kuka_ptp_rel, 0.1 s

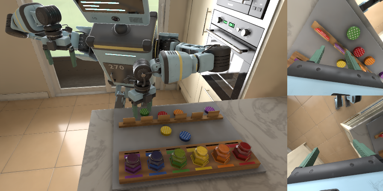R joints 156 53 -89 123 -55 102 -106, 360 -223 255, 0 0 -100, 0 100 0, 110. L joints 137 44 -101 119 101 -85 121, 443 177 91, 2 1 -100, -74 67 -1, 66. Torso joints 367. Base. Camera 1033 298 608, -80 -16 -58, -19 98 0

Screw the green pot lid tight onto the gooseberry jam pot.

R: PTP_REL {A1 -0.02, A2 0.02, A3 -0.01, A4 -0.03, A5 -0.03, A6 0.01, A7 -0.05}
L: PTP_REL {A1 -0.04, A2 0.59, A3 0.04, A4 4.32, A5 -0.37, A6 0.31, A7 6.41}
